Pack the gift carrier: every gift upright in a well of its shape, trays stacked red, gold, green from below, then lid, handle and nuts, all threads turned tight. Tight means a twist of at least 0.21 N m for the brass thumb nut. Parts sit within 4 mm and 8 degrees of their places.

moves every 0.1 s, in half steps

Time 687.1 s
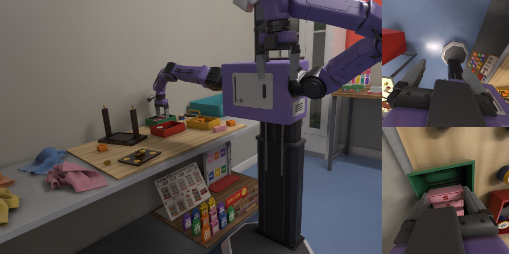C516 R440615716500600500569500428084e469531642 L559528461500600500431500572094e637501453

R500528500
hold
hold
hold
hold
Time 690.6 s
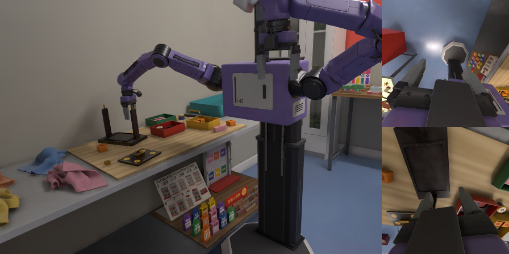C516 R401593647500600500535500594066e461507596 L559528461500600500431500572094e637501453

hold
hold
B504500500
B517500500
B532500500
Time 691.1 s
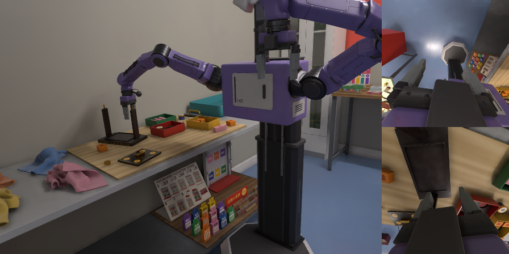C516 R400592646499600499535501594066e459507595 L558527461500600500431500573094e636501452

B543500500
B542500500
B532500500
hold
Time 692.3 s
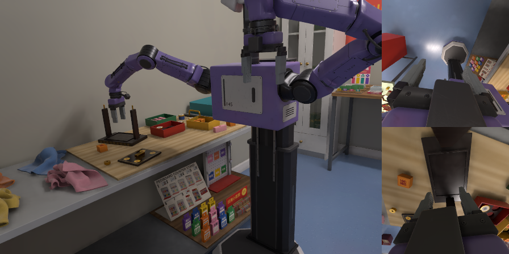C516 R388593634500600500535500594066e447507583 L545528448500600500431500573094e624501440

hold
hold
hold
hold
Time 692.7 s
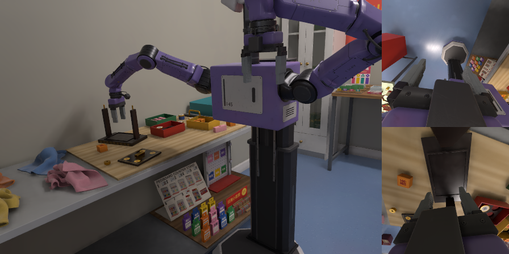C516 R388593634500600500535500594066e447507583 L545528448500600500431500573094e624501440

hold
hold
R487500475500482500500
R471500450500462500500
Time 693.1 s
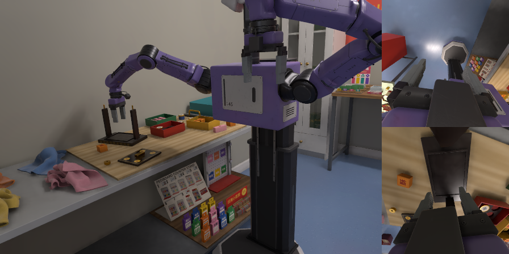C516 R388593634500600500534500594066e447507583 L545528448500600500431500573094e624501440

R455502420500438500500
R446504406500426500500
R442514395500418500500e492522468
R442524395500416500500
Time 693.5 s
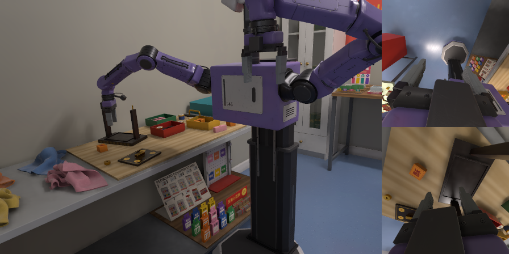C516 R380593619500600500496500600066e447508579 L545528448500600500431500573094e624501440

R445542400500416500500
R447552408500418500500
R457558423500428500500
R466554441499440503500
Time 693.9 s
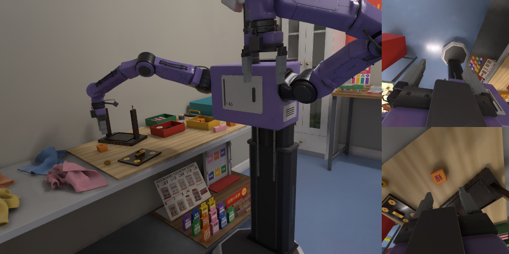C516 R371601604501600500451500587066e444516576 L545528448500600500431500573094e624501440

R481538465499462503500
hold
R497504495
R499500498
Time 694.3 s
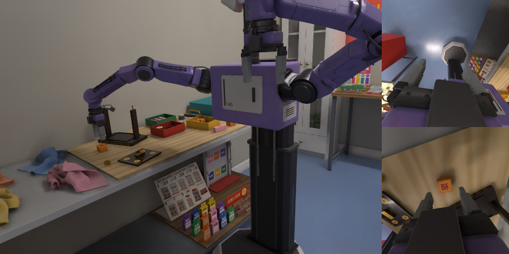C516 R368606599500600500437500578066e443519576 L545528448500600500431500573094e624501440

hold
hold
R502518499
R502536499499500498500
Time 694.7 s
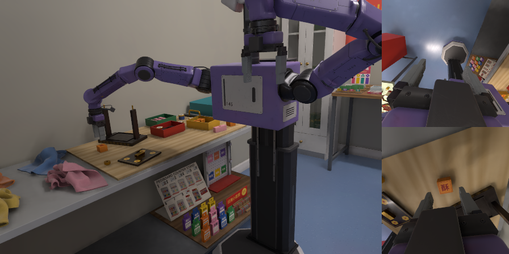C516 R368607599500600500437500578066e443520576 L545528448500600500431500573094e624501440

R502556499
R500562500
R500560500e493540497
R500550500
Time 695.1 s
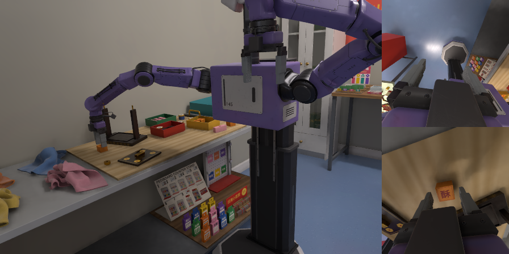C516 R369617599501600500437501578066e441526576 L545528448500600500431500573094e624501440

R502530499
hold
R500504500
hold
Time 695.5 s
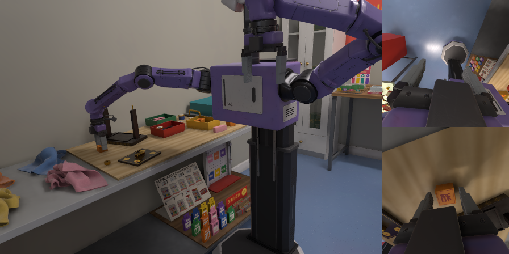C516 R369620599500600500437501578066e441528576 L545528448500600500431500573094e624501440

hold
hold
R500500500500500500460
R500498500500500500460
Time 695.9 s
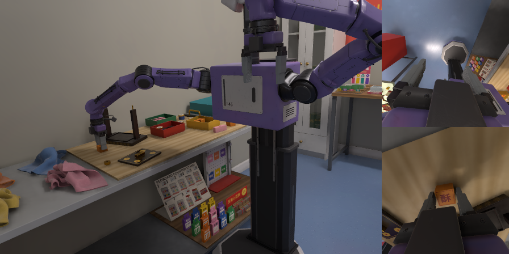C516 R368620599500600500437501578042e441529576 L545528448500600500431500573094e624501440

R500498500500500500460
R500498500500500500490
R500500500500500500490
R502500499500500500490
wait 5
R502474499500498500500
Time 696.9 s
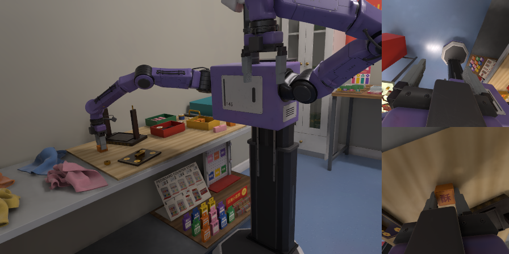C516 R369620599500600500437501578042e441529576 L545528448500600500431500573094e624501440

R509452492
R534440472500492500500
R565444450500488500500
R590454432502484499500e552402421
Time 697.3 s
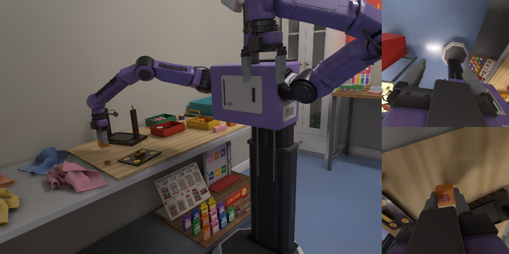C516 R375611594500600499434500575042e444519572 L545528448500600500431500573094e624501440

R602464422502484499500e563406416
R607472419502484499500e568418420
R609476418499484498500e573424429
R607478419499482498500
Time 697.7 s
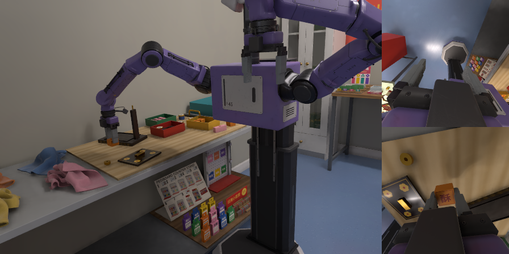C516 R392606581499600500427500568042e455504558 L545528448500600500431500573094e624501440

R601480423499484498500
R586482435501486497500
R569486448501490497500
R543492466
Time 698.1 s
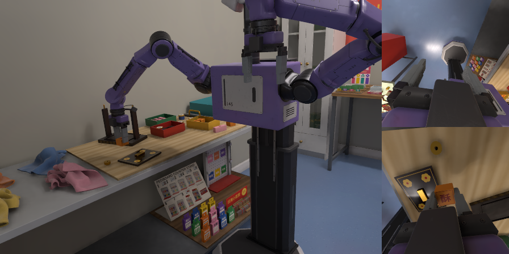C516 R406603570500600500422500563042e466495551 L545528448500600500431500573094e624501440

R521498485499496498500
hold
R502500499
hold
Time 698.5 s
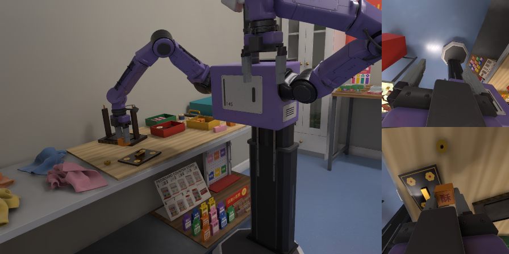C516 R407603569500600500421501562042e468494550 L545528448500600500431500573094e624501440

hold
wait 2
R499500498
hold
hold
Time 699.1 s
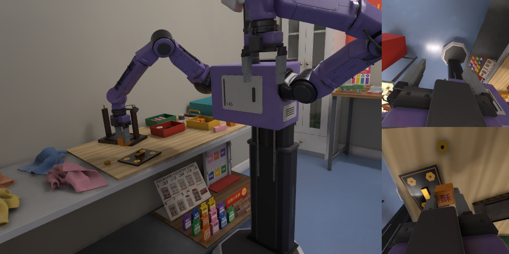C516 R407603569500600500421501562042e468494550 L545528448500600500431500573094e624501440

hold
hold
B496500500
B490500500
B482500500
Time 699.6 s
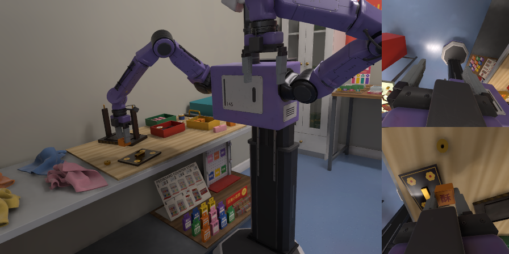C516 R408604570501600500421501562042e469494551 L546528449500600500431500573094e625501441

B475500500
B468500500
B461500500
B454500500
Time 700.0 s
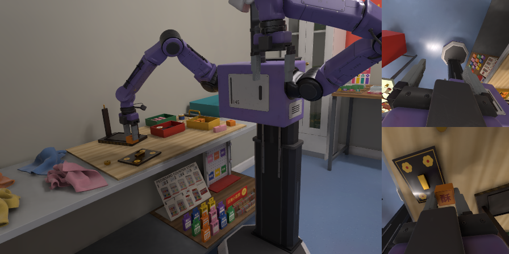C516 R417603578500600500421500562042e478494560 L555528458500600500431500573094e634501450

B448500500
B443500500
B438500500
B433500501
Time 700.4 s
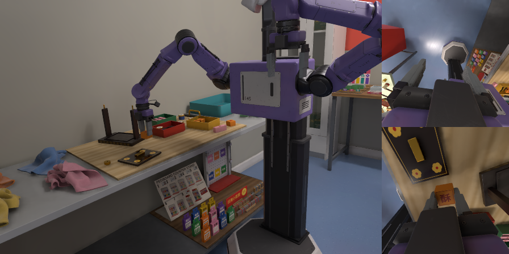C516 R434603594500600500421500562042e495494575 L572528474500600500431500573094e650501466

B430500501
B427500501
B425500500
B424500500
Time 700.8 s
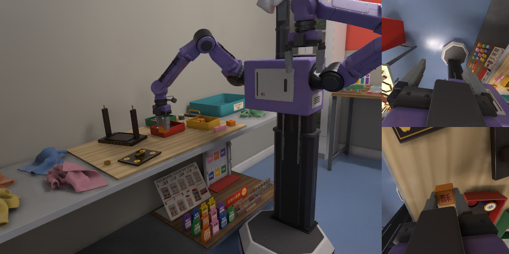C516 R455603614500600500421500562042e516494596 L593528494500600500431500572094e672501486

B423500500
B423500500
B424500500
B426500500
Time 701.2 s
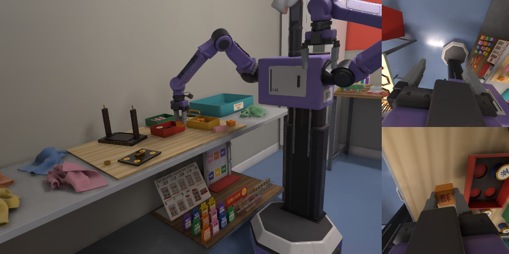C516 R478603636500600500421500562042e539494617 L616528516500600500431500572094e695501508

B428500501
B432500501
B436500500
B440500500
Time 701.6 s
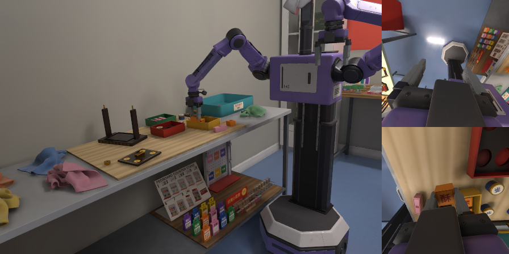C516 R498603656500600500421500561042e559494637 L637527536500600500431500572094e715501527

B445500500
B451500500
B457500500
B463500500
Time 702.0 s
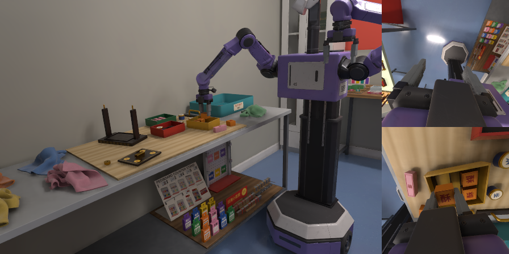C516 R513603670500600499421500561042e574494651 L652527550500600500431500572094e730501542

B471500500
B478500500
B486500500
B493500500
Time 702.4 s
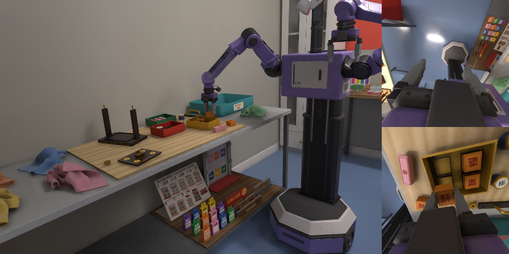C516 R521603677500600499421500561042e581494658 L659527557500600500431500572094e737501549

hold
hold
hold
hold
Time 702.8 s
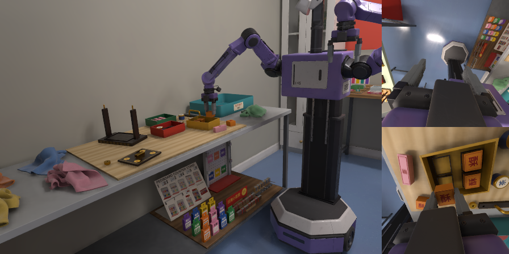C516 R520603677500600500421501561042e581494658 L659528557500600500431500572094e738501549

hold
hold
hold
hold
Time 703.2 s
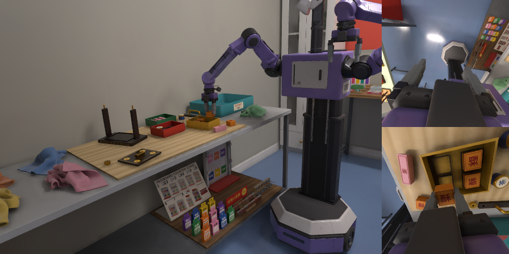C516 R521603677500600500421500561042e581494658 L659528557500600500431500572094e738501549

R498514501
R497530502
R497548502
R497556499501500502500
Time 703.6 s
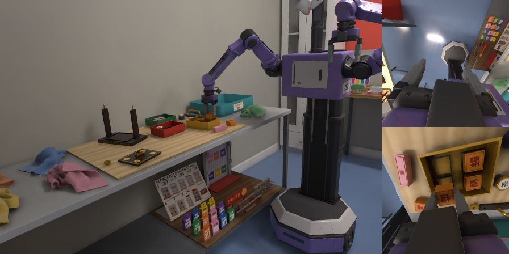C516 R520607677501600500421501561042e579496658 L659528557500600500431500572094e738501549

R498554501
R500548500
R500538500
R502528499
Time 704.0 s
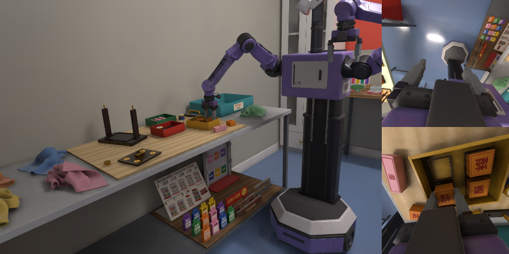C516 R520615677500600500421500561042e575500659 L659528557500600500431500572094e738501549

R500516500
hold
R500502500
hold
hold
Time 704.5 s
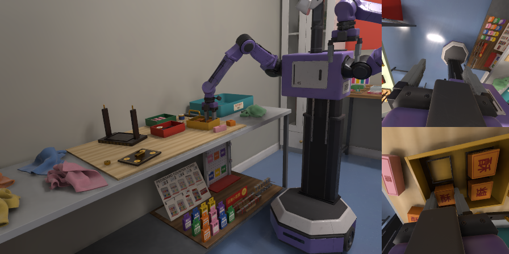C516 R520617677500600500421500561042e574501659 L659528557500600500431500572094e738501549

R500502500500500500510
R500502500500500500509
hold
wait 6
R499500503
